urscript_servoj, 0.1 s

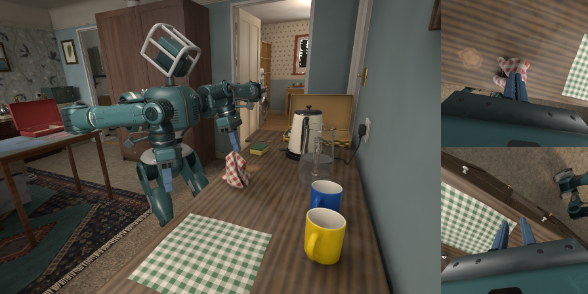R joints 101 50 -93 81 -85 95 -38, 530 -313 108, 1 0 -100, -94 35 -1, 25. L joints 101 4 -87 75 84 -98 95, 515 -25 144, 25 11 -96, 42 -91 0, 1. Torso joints 321. Base. Camera 1073 -568 413, -73 61 -32, 65 76 -4
servoj([1.7547, 0.8658, -1.6278, 1.4166, -1.4748, 1.6617, -0.6653]) # right
rq_move(198) # right
servoj([1.7670, 0.0671, -1.5196, 1.3160, 1.4667, -1.7093, 1.6569]) # left
rq_move(252) # left
set_torso([0.321])
set_base([0.000, 0.000, 0.0000])

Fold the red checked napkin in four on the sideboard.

servoj([1.7478, 0.0024, -1.5303, 1.2291, 1.4446, -1.6885, 1.6364]) # left
rq_move(254) # left
set_base([0.000, 0.000, -0.0002])
